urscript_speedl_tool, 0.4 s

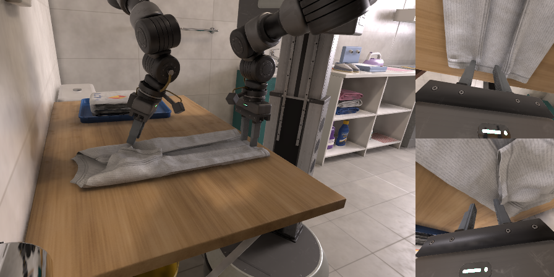R -188 279 683, -37 93 0, -4 -2 -100, 40. L 137 292 734, 0 100 0, -43 0 90, 40. Base. Camera 318, 2 37 93, 100 -5 0

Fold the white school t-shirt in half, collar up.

speedl(in_tool([-0.010, -0.033, -0.030, 0.04, 0.04, 0.07]), a=5) # right
rq_move(160) # right
speedl(in_tool([-0.001, 0.017, -0.031, 0.00, 0.00, -0.16]), a=5) # left
rq_move(156) # left
set_base([0.000, 0.000, 0.000])
